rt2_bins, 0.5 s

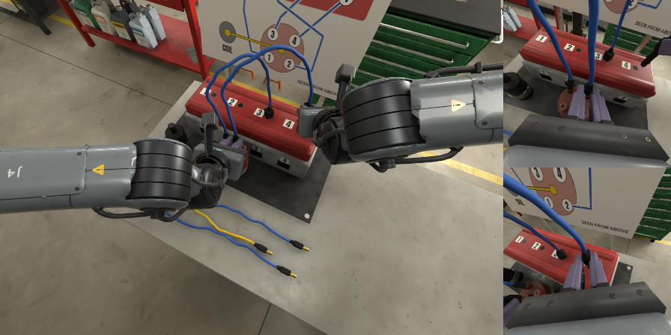R 538 -203 228, 78 -8 -62, -10 -99 0, 15. L 508 -19 182, 71 -35 -61, -45 -89 -1, 14. Base. Head -10 64. Camera 221 -11 636, 43 -8 -90, -17 -98 0

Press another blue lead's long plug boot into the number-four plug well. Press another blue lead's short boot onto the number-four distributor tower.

0 134 129 120 128 128 126 255 134 116 119 128 130 129 255 128 128 128 128 128
